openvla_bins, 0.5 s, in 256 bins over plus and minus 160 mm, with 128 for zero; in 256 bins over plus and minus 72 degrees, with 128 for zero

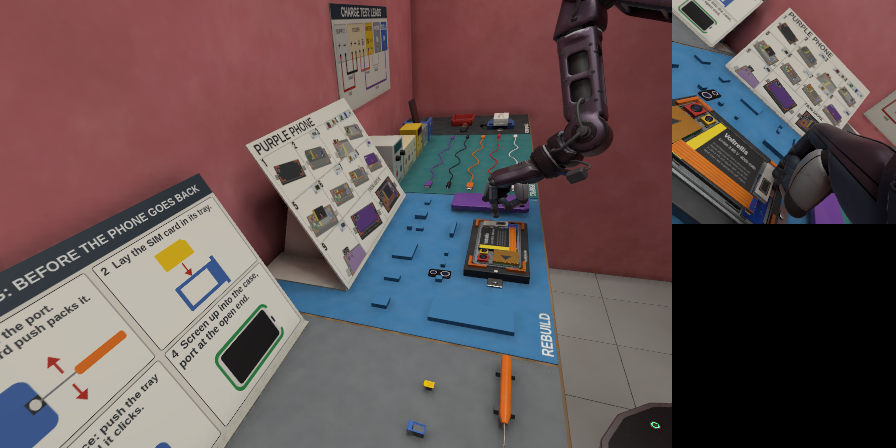R 322 -22 734, -8 85 52, -91 -27 30, 0, tips 18 37 68, 15 37 103, 5 37 62, -9 34 56, -19 32 50. Base. Camera 1201, -12 -89 -45

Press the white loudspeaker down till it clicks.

127 125 126 121 136 113 0 128 128 128 128 128 129 128 128 128 128 128 128 128 128 128 128 128 128
